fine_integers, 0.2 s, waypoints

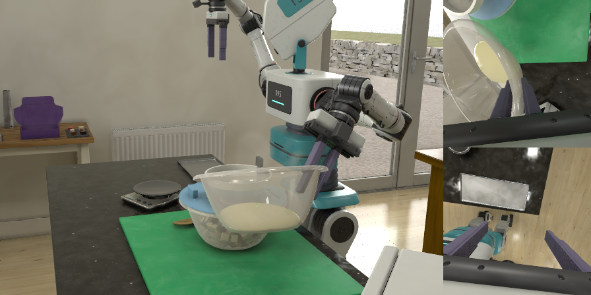R 301 -249 435, 0 0 -100, 0 -100 0, 128. L 437 783 229, 56 28 -78, -83 18 -53, 19. Base. Camera 961 1747 590, -31 -92 -24, -95 32 1
30068,-24908,43510,-31415,3,4,12800,43690,78285,22882,-16656,18360,-2427,1916,0,0,0

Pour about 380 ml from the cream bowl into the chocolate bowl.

30010,-24980,43499,-31407,5,0,12800,43950,78185,23163,-16448,18230,-2565,0,1,-7,2
